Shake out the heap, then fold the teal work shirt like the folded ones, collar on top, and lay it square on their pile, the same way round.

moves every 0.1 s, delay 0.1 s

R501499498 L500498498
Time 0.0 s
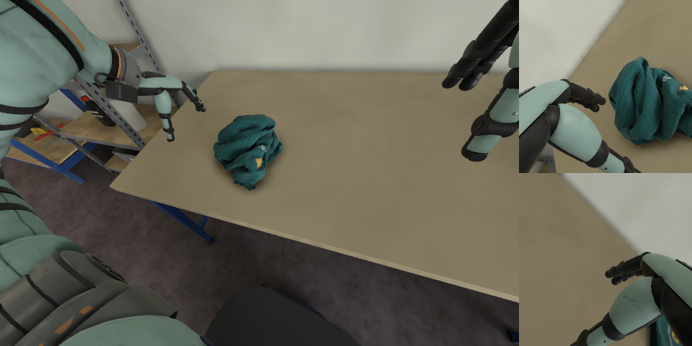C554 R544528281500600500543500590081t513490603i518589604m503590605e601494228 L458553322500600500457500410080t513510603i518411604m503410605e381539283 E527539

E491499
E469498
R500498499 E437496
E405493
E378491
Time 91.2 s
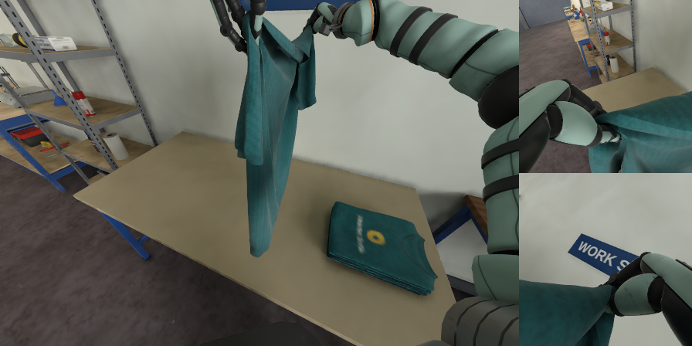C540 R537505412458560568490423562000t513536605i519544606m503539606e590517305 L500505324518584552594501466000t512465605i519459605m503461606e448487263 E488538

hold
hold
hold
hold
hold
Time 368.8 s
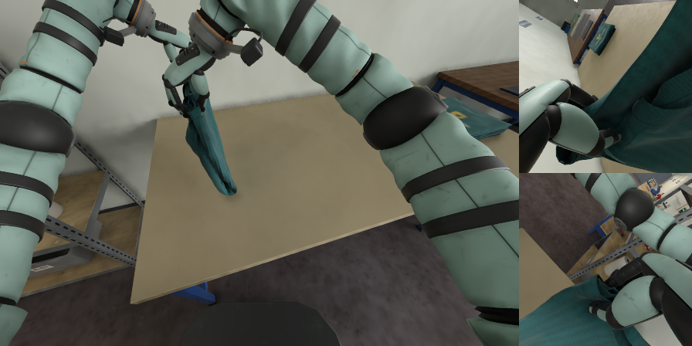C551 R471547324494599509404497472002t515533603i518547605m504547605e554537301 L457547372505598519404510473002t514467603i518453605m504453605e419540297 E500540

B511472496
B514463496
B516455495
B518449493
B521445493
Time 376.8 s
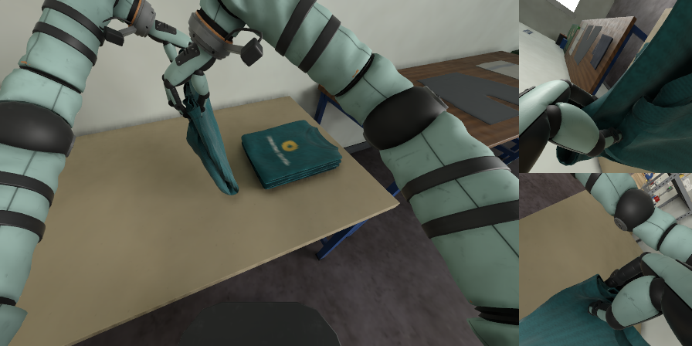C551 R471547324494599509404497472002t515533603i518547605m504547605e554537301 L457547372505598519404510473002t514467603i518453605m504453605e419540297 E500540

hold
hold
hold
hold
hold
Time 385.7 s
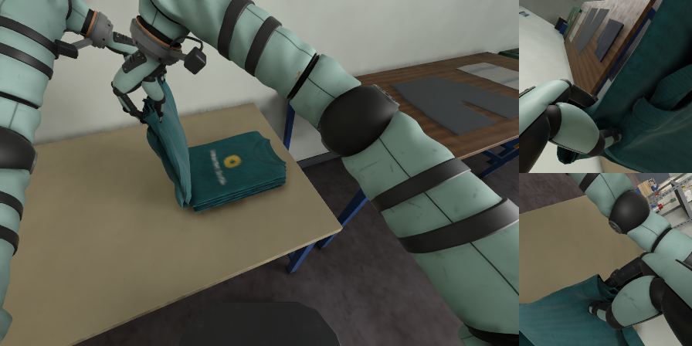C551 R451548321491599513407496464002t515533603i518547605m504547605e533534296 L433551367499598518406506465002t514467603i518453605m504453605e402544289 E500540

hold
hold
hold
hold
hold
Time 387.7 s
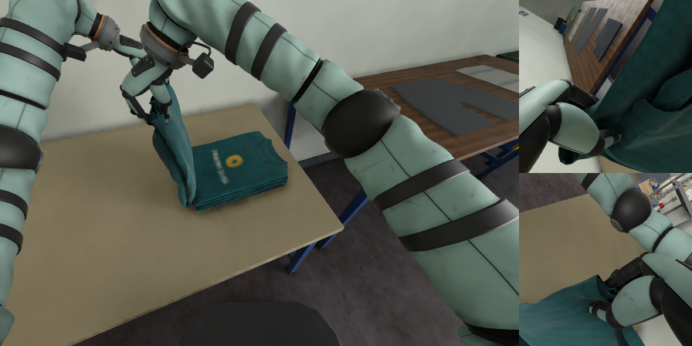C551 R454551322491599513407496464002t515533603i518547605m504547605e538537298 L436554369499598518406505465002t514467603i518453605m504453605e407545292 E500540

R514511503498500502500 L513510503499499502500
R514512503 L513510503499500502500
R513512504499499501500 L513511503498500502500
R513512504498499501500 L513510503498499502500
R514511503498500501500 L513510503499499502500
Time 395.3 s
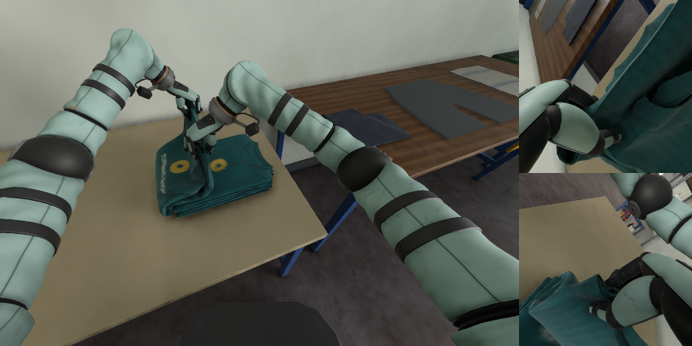C551 R465580327481598502408483464002t515533603i518547605m504547605e552563300 L446581373483598506408486463001t514467603i518453605m504453605e416554296 E500540

R485498493 L486498493 B505485500
R486499493 L485498492 B505484500
R486498493 L486497492 B506485500
R487498493 L487498493 B506485500
R487498494 L486499494 B505485500
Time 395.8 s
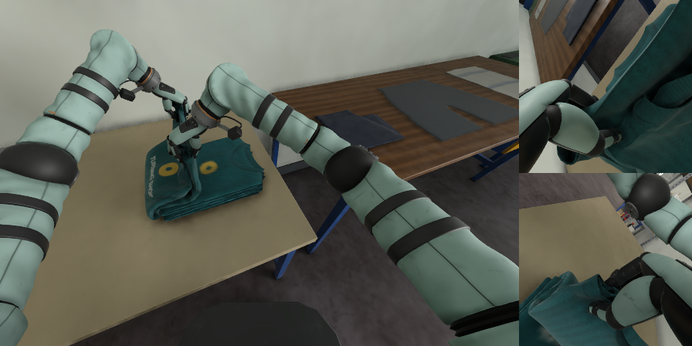C551 R456580324481598502408483464002t515533603i518547605m504547605e545562299 L437581370483598506408486463001t514467603i518453605m504453605e410555293 E500540

R487498494 L487499494 B505486500
R488498493 L488498493 B505487500
R489498494 L489498493 B504488500
R490498494 L489498494 B504489500
R491498494 L491498495 B504490500
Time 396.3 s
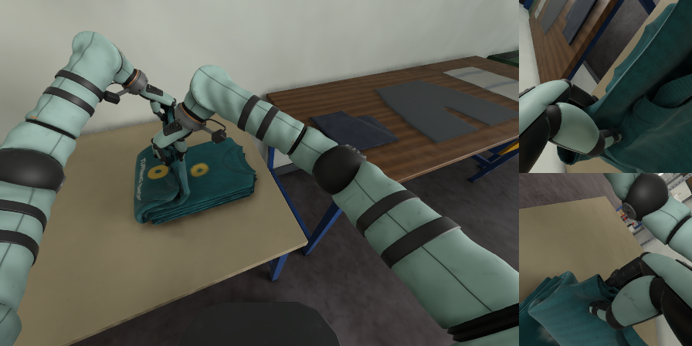C551 R449580322481598502408483464002t515533603i518547605m504547605e539560298 L430581368483598506408486463001t514467603i518453605m504453605e405556290 E500540

R492499496 L492498496 B503491500
R493499496 L493498496 B503492500
R495498496 L495498495 B503493500
R496498497 L496498496 B502495500
R497498497 L497498497 B501496500
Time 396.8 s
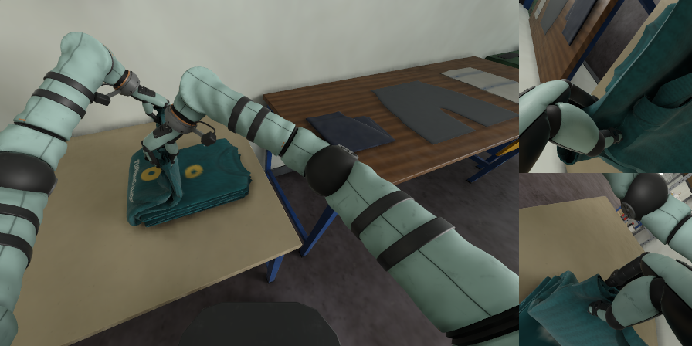C551 R444580320481598502408483464002t515533603i518547605m504547605e535559296 L426581366483598506408486463001t514467603i518453605m504453605e402556289 E500540

hold
L500497498
hold
hold
hold
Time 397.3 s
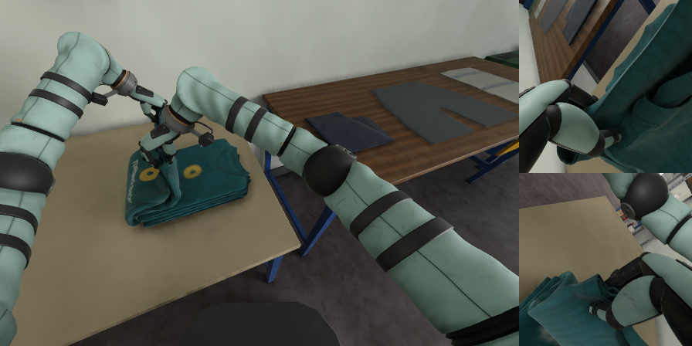C551 R444580320481598502408483464002t515533603i518547605m504547605e534559296 L425581366483598506408486463001t514467603i518453605m504453605e402556289 E500540

hold
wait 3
R501497498 L501497498
Re498502502 Le501502503
Re499505504 L501497498e500505504
Re499507506 Le499508506
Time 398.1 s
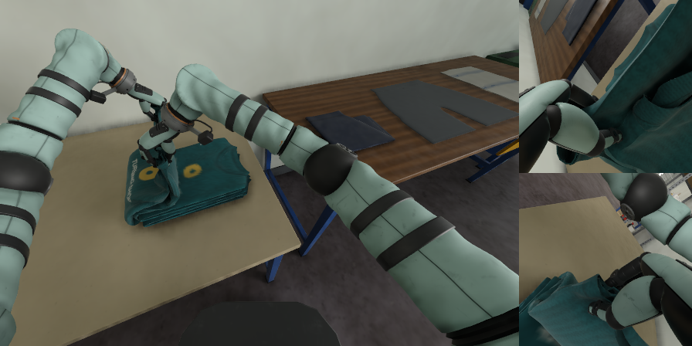C551 R444578319481598502408483464002t515533603i518547605m504547605e534558296 L425579365483598506408486463001t514467603i518453605m504453605e402555288 E500540

R501496499e499507507 L501496499e499509506
Re499509509 Le498511507
Re499510510 Le498511508
Re499511510 Le498512508
Re498511509 Le499511508
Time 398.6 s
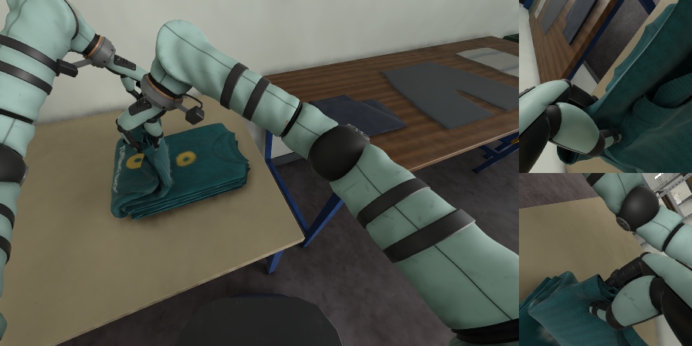C554 R444566312481598502408483464002t515533603i518547605m504547605e535550294 L425567358483598506408486463001t514467603i518453605m504453605e400548284 E500540

Re498510508 L501497498e499511508
R501498498e498509508 L502498498e500511508
R501499498e498509507 Le501509507
Re498508505 L501499499e502507507
R502499499 Le502505505
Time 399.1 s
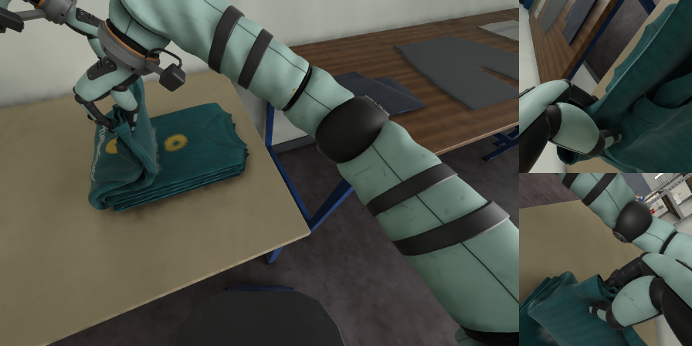C558 R444552305481598502408483464002t515533603i518547605m504547605e535542291 L425553351483598506408486463001t514467603i518453605m504453605e398541279 E500540

hold
hold
R501499498
hold
hold
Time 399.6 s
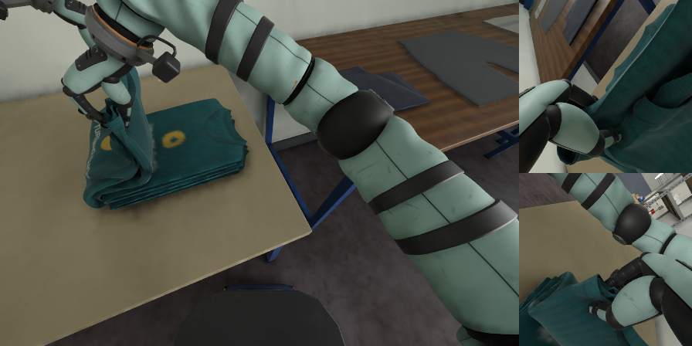C558 R444550304481598502408483464002t515533603i518547605m504547605e535542291 L425552350483598506408486463001t514467603i518453605m504453605e398540279 E500540

hold
hold
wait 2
Re501496501
Re505488502
Re507483501
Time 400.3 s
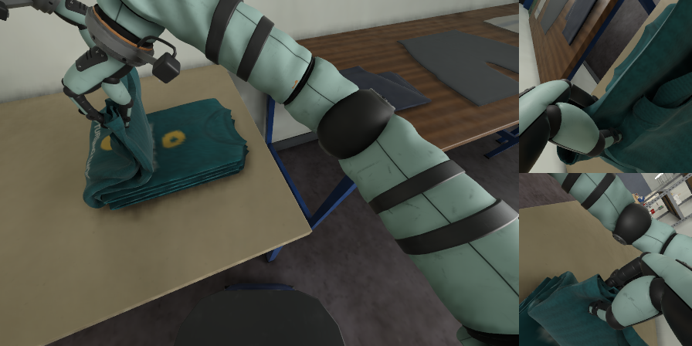C558 R444550304481598502408483464002t515533603i518547605m504547605e535541291 L425552350483598506408486463001t514467603i518453605m504453605e398540279 E500540

Re506483500
hold
hold
hold
hold
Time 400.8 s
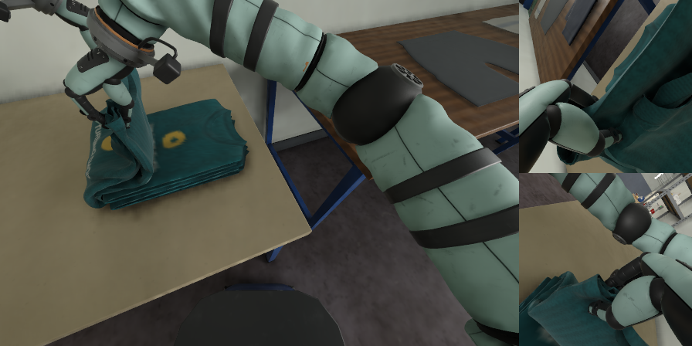C558 R444551304481598502408483464002t515533603i518547605m504547605e538535292 L425552350483598506408486463001t514467603i518453605m504453605e398540279 E500540

hold
hold
R504500499 L504500499
R506502500500500501500 L506502500500500501500
R509504502499500502500 L509504501499500502500
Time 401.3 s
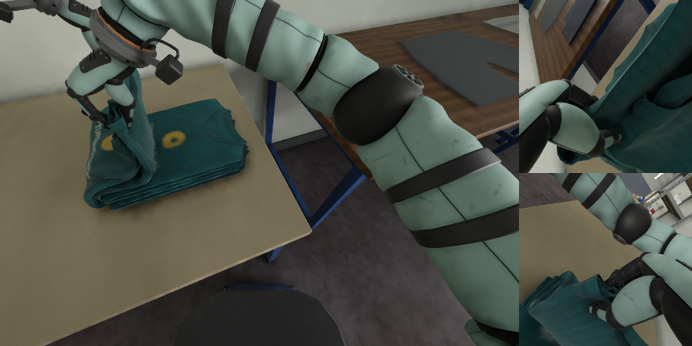C558 R444551304481598502408483464002t515533603i518547605m504547605e539535292 L426553350483598506408486463001t514467603i518453605m504453605e398540279 E500540

R511506503 L511505502499499502500
R513508502498499502500 L513506503499499503500
R514509503498499502500 L514507503499500503500
R514509503499500502500e513510504 L514508503499500503500i498522489
R514509503499500502500 L514508503499500503500
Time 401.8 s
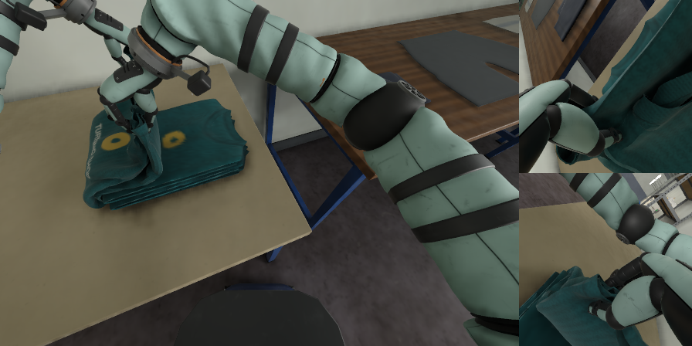C558 R450556306477597499409478464002t515533603i518547605m504547605e545541294 L431557352478597504409481463001t514467603i518453605m504453605e401542282 E500540

R514509503498500502500 L514508503499500503500
R514508504498500502500 L514508503499499503500
R513509503499499502500 L514508504499499503500
R513509503499499502500 L514508503499500502500
R514509503498500502500 L514508503499500502500
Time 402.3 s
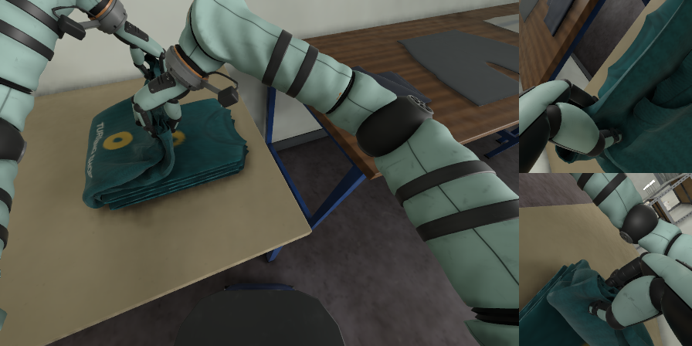C558 R457562308473596497410474464002t515533603i518547605m504547605e553547295 L438562355473596501411475463001t514468604i518454605m504453605e406543285 E500540

R514509504498500502500 L514508503499499503500
R514509504499499502500 L514508503499499503500
R513509503499499502500 L514509503499500503500
R514509503498500502500 L513508503499500503500
R514509503498500502500 L513508503499500503500
